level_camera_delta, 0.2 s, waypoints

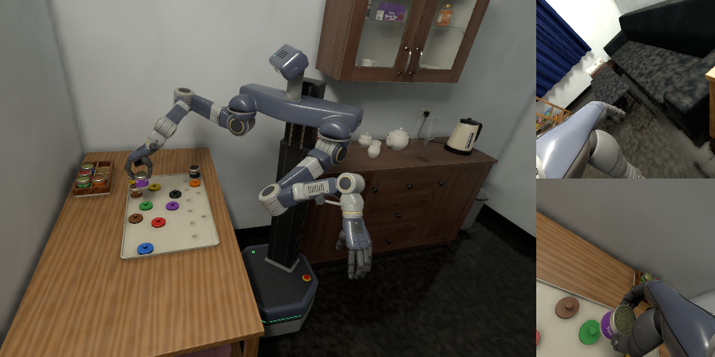R -460 662 1077, 0 100 0, -100 1 -10, 43, tips 15 16 124, 24 74 125, 6 74 125, -10 42 56, -22 42 51. L 298 671 685, 0 100 0, -18 0 98, 96, tips 15 12 123, 21 -106 124, 4 -106 125, -13 -107 122, -28 -104 102. Base. Camera 817, 4 50 86, 100 -9 0

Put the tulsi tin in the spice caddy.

R450500530500513500486t501518497i499492498m501491498r500500500l500500500 L501500500500501500500 B500500500
